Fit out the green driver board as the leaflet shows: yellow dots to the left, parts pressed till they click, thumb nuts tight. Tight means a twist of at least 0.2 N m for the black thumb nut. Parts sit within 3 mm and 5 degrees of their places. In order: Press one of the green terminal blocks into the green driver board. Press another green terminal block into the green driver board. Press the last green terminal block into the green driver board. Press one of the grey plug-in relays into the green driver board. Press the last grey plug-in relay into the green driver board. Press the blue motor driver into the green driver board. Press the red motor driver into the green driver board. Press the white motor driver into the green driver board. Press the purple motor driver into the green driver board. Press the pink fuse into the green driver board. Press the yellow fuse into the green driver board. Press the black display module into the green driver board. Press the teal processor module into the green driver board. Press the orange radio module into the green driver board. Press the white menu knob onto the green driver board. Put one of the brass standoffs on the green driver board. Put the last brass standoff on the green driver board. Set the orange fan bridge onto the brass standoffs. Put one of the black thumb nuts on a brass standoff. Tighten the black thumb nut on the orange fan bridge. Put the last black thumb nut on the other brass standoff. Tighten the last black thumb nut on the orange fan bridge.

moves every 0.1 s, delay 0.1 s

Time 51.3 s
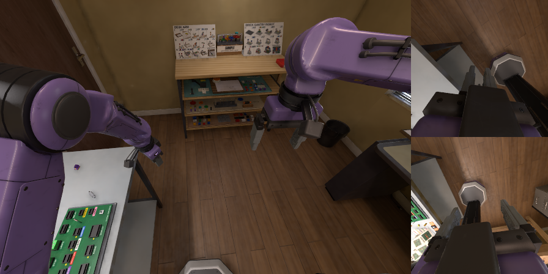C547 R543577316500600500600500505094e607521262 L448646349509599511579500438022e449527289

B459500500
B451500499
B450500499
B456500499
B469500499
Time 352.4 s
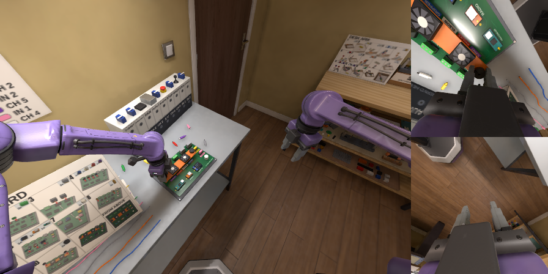C547 R578619341500600500470500595049e626566271 L456654336500600500487500401025e403551293

L501499500500563500500
L501499500500563500500e490516498
L501499500500563500500
L501499500499563500500e492514498
L501499500499563500500
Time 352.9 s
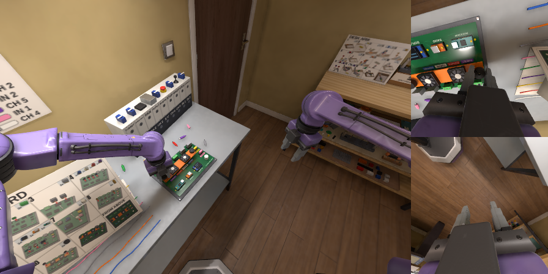C547 R578619341500600500470500595049e626566271 L456654336500600501408500460025e398558292

L501499500500563500500e493515498
L501499500500564500500
L501499500500564500500
L501499500500563500500e495513498
L500499500500556500500
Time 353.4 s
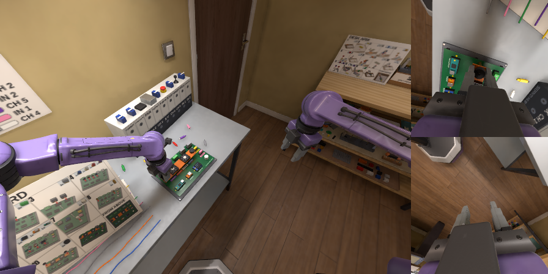C547 R578619341500600500470500595049e626566271 L456655336500600500418500558025e395564291

L500499500500543500500
L500499500500527500500
hold
L500499500500504500500
hold
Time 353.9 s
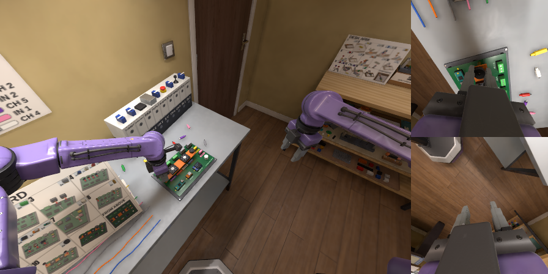C547 R578619341500600500470500595049e626566271 L456654336500600500458500591025e393567290

hold
L500499500500500500514
L500499500500500500506
L500500499500499500500
L500501499500493500500
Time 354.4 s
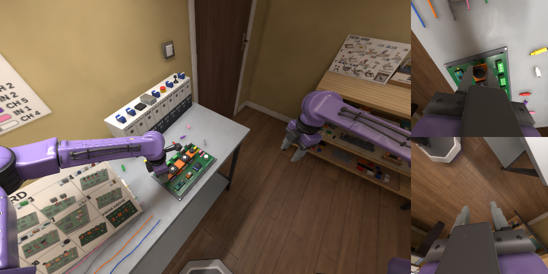C547 R578619341500600500470500595049e626566271 L456654336500600500458500591031e393567290

L500501500500484500500
L500500500500467500500e502496501
L500500500500452500500
L500500499500443500500e503491501
L500500500500441500500
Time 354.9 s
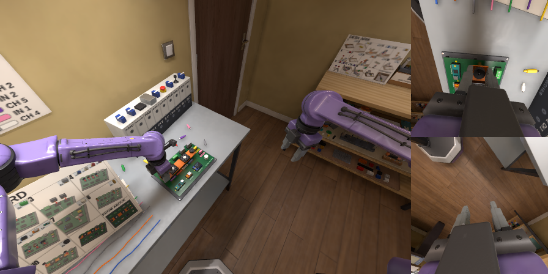C547 R578619341500600500470500595049e626566271 L456654336500600500422500562031e394565291

L500500500500441500500e505490502
L500500500500441500500
L500499500501440500500e506488502
L500500500500440500500
L500500500500440500500e507488502
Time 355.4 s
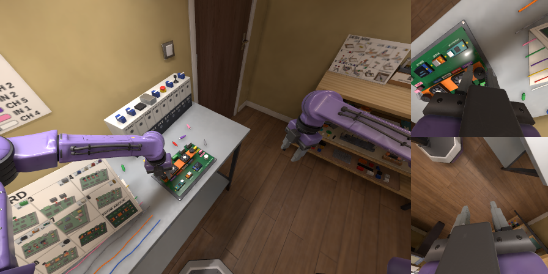C547 R578619341500600500470500595049e626566271 L456654336500600500404500471031e396560292

L500500500500441500500
L500499499500441500500e507487501
L500499500500441500500
L500500500500440500500
L500500500500440500500e512485502
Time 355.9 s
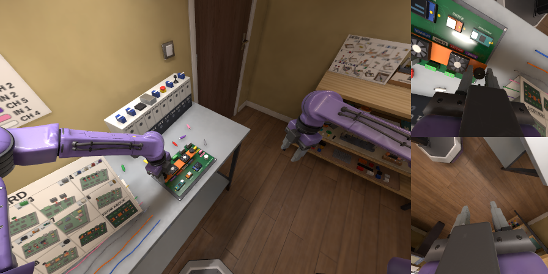C547 R578619341500600500470500595049e626566271 L456654336500600500469500405031e400554293

L500499500500440500500
L500500500500441500500
L500500500500441500500e515484502
L500500500500441500500
L500499500500440500500
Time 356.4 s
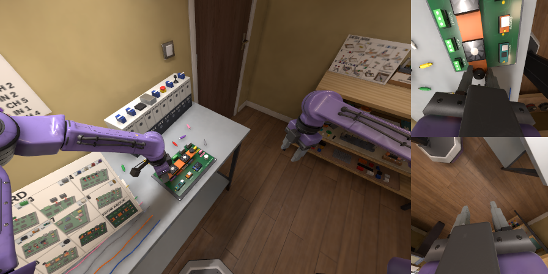C547 R578619341500600500470500595049e626566271 L456655336500600500561501420031e407546294

L499500499500440500500e521484501
L500500499500441500500
L500500499500441500500
L500499500500441500500e523485499
L500499500500440499500
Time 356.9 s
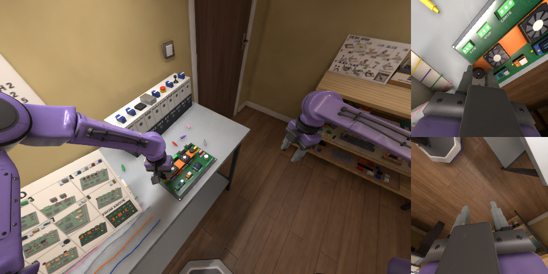C547 R578619341500600500470500595049e626566271 L456655336499600500600501505031e417538294

L500500500500441499500
L499500500500443500500
L499500500500454500500e521491499
L500499500500467500500
L500500500500482500500
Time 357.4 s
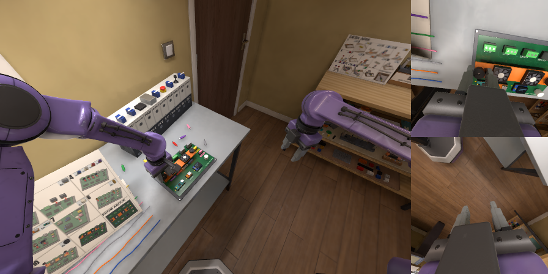C547 R578619341500600500470500595049e626566271 L456654336500600500561500580031e428532293

hold
hold
hold
L500500499500500500469
hold
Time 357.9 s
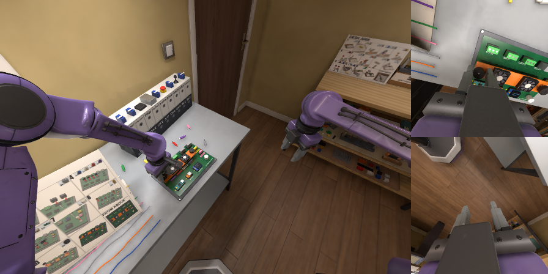C547 R578619341500600500470500595049e626566271 L456655336500600500552500586028e431532293

hold
hold
L500500500500503500500
L500500500500513500500
L500500500500526500500e485505501
L500500500500542500500
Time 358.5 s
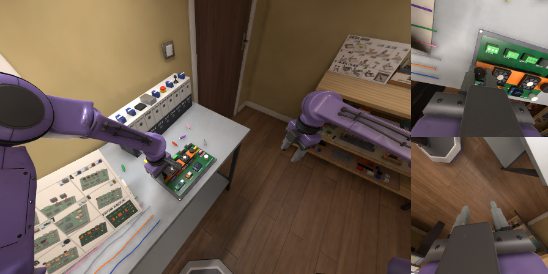C547 R578619341500600500470500595049e626566271 L456655336500600500560500580024e430532293

L501500500500554500500
L501500500500561500500e471514501
L501500500500563500500
L501500500500564500500
L501500500499564500500e472519500
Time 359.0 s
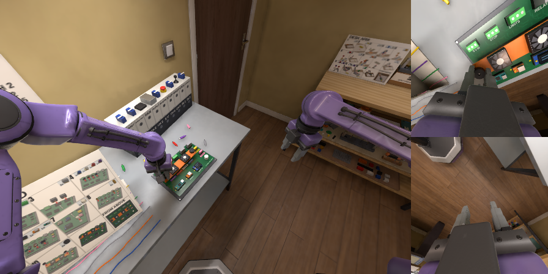C547 R578619341500600500470500595049e626566271 L456654336500600501600500503024e419537294

L501500500499563500500
L501500500500563500500e476520499
L501500500500563500500
L501500500500563500500e480521499
L501500500500563500500
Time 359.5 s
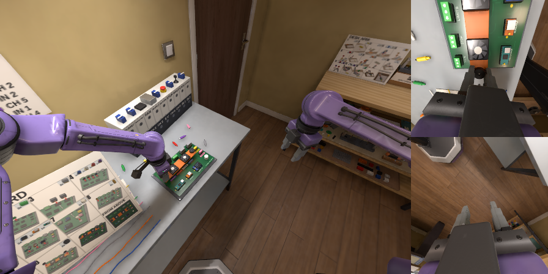C547 R578619341500600500470500595049e626566271 L456654336499600500555501416024e408545293

L501500500500563500500
L501499500499563500500e486517498
L501499500499563500500
L501499500499563500500
L501499500500563500500e489515497
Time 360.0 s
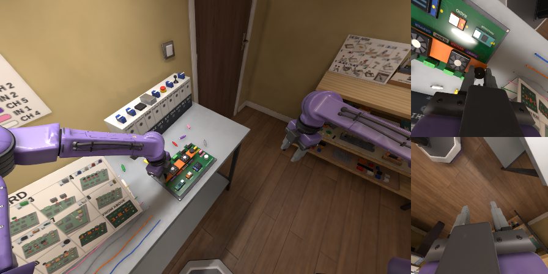C547 R578619341500600500470500595049e626566271 L456655336499600500457500410024e400554293

L501499500499563500500
L501499500499563500500e490516497
L501499500500564500500
L501499500500564500500
L501499500500563500500e494513498
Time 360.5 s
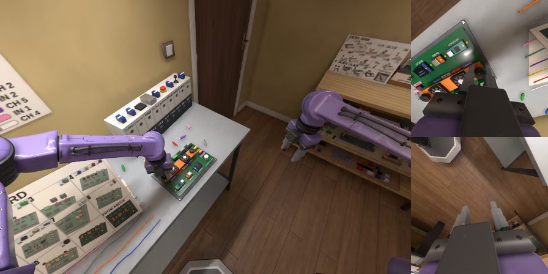C547 R578619341500600500470500595049e626566271 L456654336500600500400500490024e396561292

L501499500500563500500
L501499500500563500500
L501499500500561500500e494512497
L501499500500550500500
L501499500500535500500
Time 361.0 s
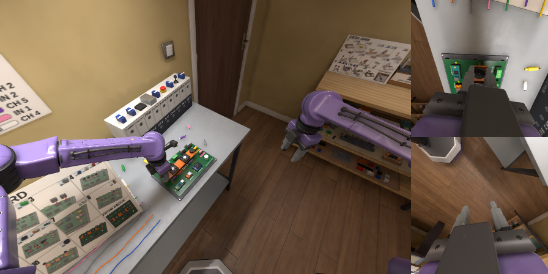C547 R578619341500600500470500595049e626566271 L456655336500600500438499578024e394566291

L501499500500519500500
hold
hold
hold
L500499500499500500515
L500499500499500500506
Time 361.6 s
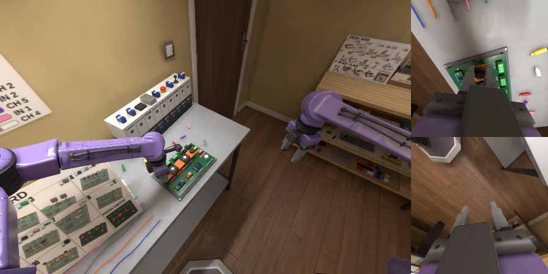C547 R578619341500600500470500595049e626566271 L456655336500600501458499591024e393568290

hold
hold
hold
hold
L500501499500498500500
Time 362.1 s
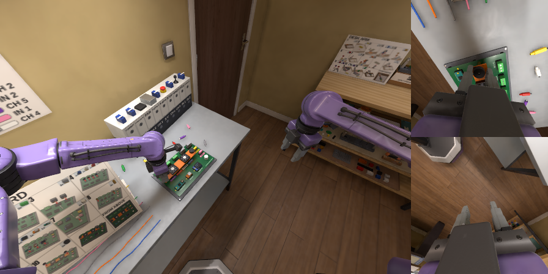C547 R578619341500600500470500595049e626566271 L456654336500600500459500591030e393568290

L500501499500493500500
L500501500500484500500
L500500500500468500500e502495501
L500500500500452500500
L500500500500443499500e503491501
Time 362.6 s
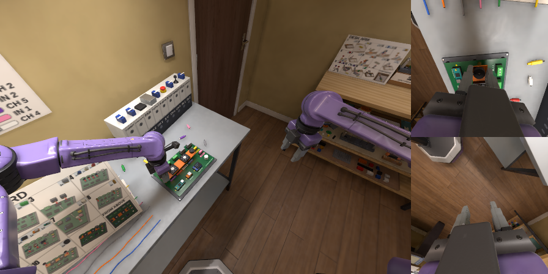C547 R578619341500600500470500595049e626566271 L456655336500600500435500576030e393567291

L500500500501441500500
L500500500500441500500e503491501
L501499500500440500500
L500499500500440500500
L500499500500440500500e507486502
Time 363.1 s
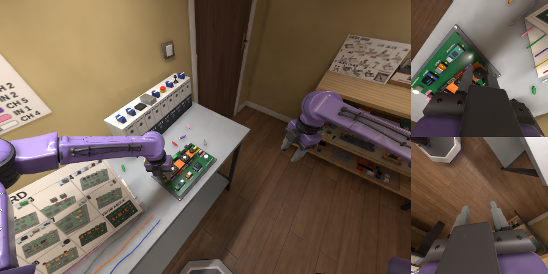C547 R578619341500600500470500595049e626566271 L456655336500600500400500490030e395562291

L500500499500441500500
L500500499500441500500e507489502
L500500500500441500500
L500500500500440500500e508489502
L499500500500440500500
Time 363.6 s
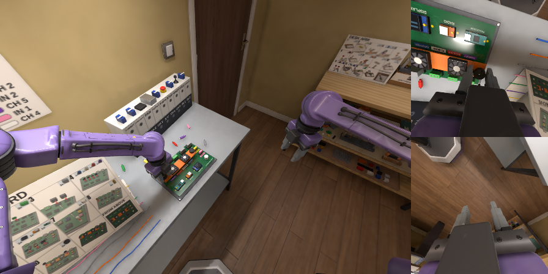C547 R578619341500600500470500595049e626566271 L456655336500600500451500413030e399556292

L500499500500440500500
L500499500500441500500e513484502
L500500500500441500500
L500500500500440500500e515485502
L500500500500440500500
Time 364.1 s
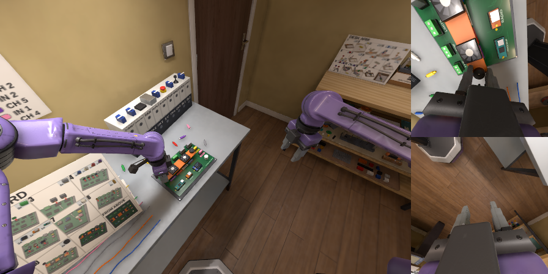C547 R578619341500600500470500595049e626566271 L456655336500600500544500410030e404549293

L500499500500440500500e517484501
L500499500500441500500
L500499500500441500500
L500500499500441500500e522484500
L500500500500440500500
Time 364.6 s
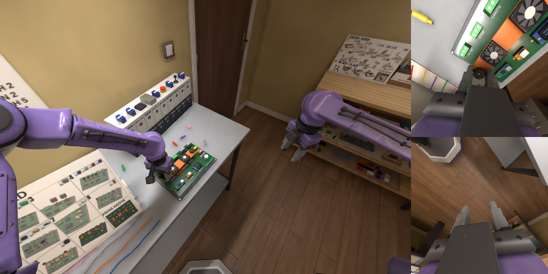C547 R578619341500600500470500595049e626566271 L456655336500600500599500485030e413541294

L500500500500440500500
L500500500501441500500e525486499
L500500500501443500500
L500499500500454500500
L500499500500467499500
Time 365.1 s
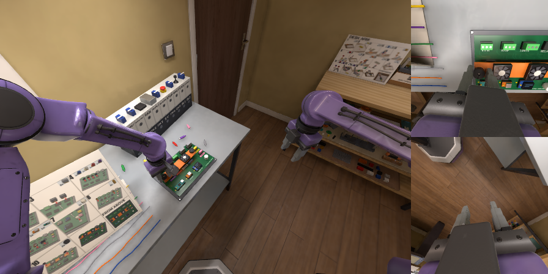C547 R578619341500600500470500595049e626566271 L456655336499600500569500572030e425534294

L500500500500483499500
L499500500500493500500
L500500500
hold
hold
L500500499500500500470
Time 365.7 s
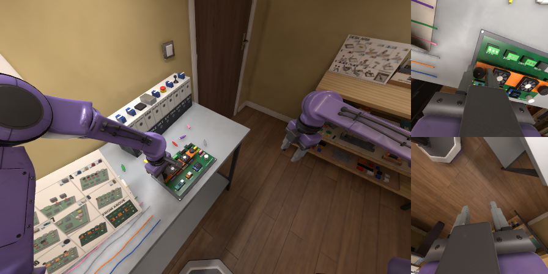C547 R578619341500600500470500595049e626566271 L456655336500600500552500586030e429532293

hold
hold
hold
L500500500500507500500
L500500500500519500500
L500500500500535500500
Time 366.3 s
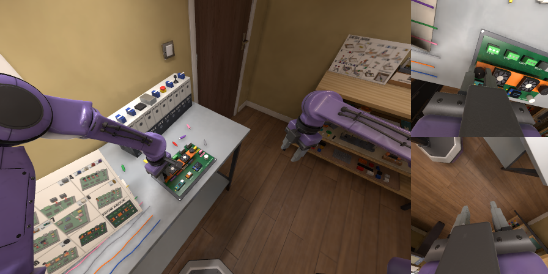C547 R578619341500600500470500595049e626566271 L456655336500600500553500585024e429532293

L500500500500549500500e475510501
L500500500500559500500
L500500501500562500500
L500500501500563499500e470518501
L501500501499563500500
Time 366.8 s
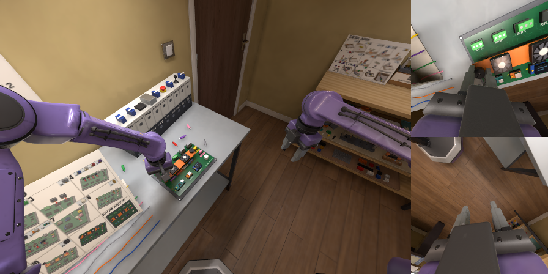C547 R578619341500600500470500595049e626566271 L456655336499600500597501523024e419537294

L501500501499563500500e472521500
L501500501500563500500
L501500501500563499500
L501500501500563499500e480519498
L501500500500563500500
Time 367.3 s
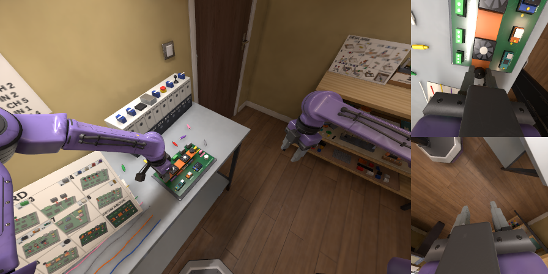C547 R578619341500600500470500595049e626566271 L456655336499600500570501429024e408545294

L501500500500563500500e484519498
L501500500500563500500
L501500500500563500500e487518498
L501500500499563500500
L501500500499563500500e489518498
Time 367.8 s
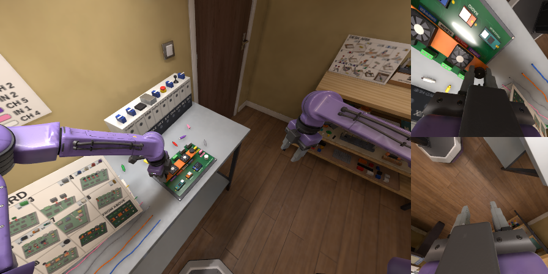C547 R578619341500600500470500595049e626566271 L456655336500600501476500403024e401553293

L501500500499564500500
L501500500500564500500
L501500500500563500500e493514498
L501500500500563500500
L501500500500563500500
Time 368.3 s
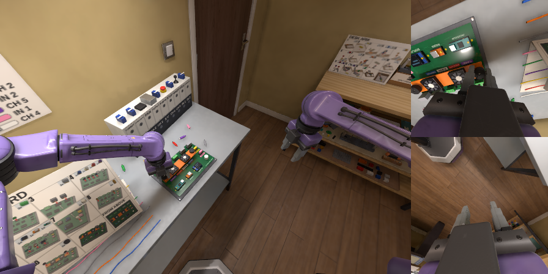C547 R578619341500600500470500595049e626566271 L456655336500600500405500470024e396560292

L501500499500563500500e493513497
L501500499500563500500
L501499500500564500500
L500499500500556501500e496511498
L500499500500543501500
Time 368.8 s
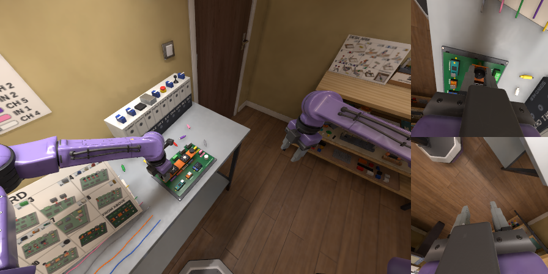C547 R578619341500600500470500595049e626566271 L456655336500600500425500566024e394566290

L500499500500527501500
hold
L500499500500504500500
hold
hold
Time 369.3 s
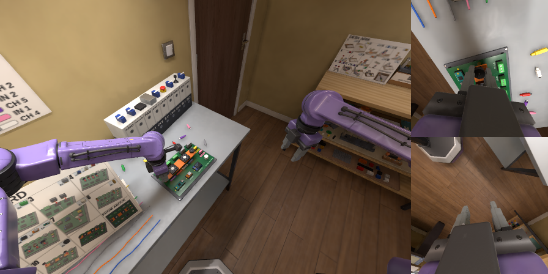C547 R578619341500600500470500595049e626566271 L456654336500600500458500591024e393568290

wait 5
L500499500500500500515
L500499500500500500506
hold
hold
L500500500500496500500
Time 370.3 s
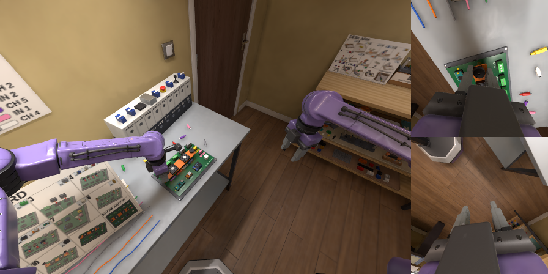C547 R578619341500600500470500595049e626566271 L456654336500600500459500591030e393568290

L500500500500489500500
L500500500500476500500
L500500499500460500500e502494501
L500500499500447500500
L500500499500441500500
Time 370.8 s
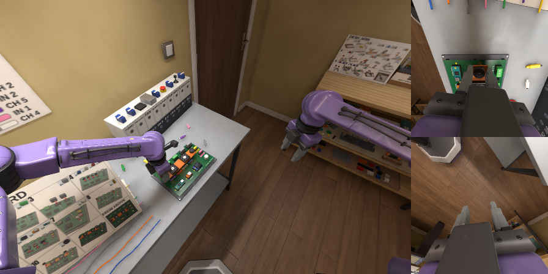C547 R578619341500600500470500595049e626566271 L456654336500600500428500570030e393567290

L500500500500440500500e506489503
L500500500500441500500
L500500500500441500500e505490502
L499500500500440500500
L500500500500440500500e506489502
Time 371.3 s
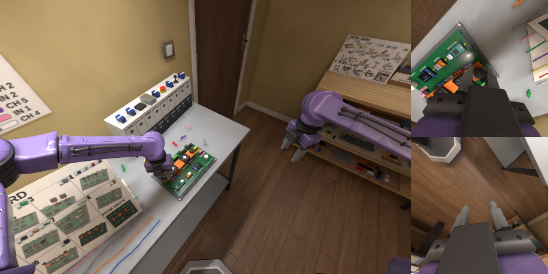C547 R578619341500600500470500595049e626566271 L456655336500600500402500481030e396561291

L500499500500440500500
L500499500500441500500
L500499500500441500500e510487503
L500500500500441500500
L500500500500440500500e510487502
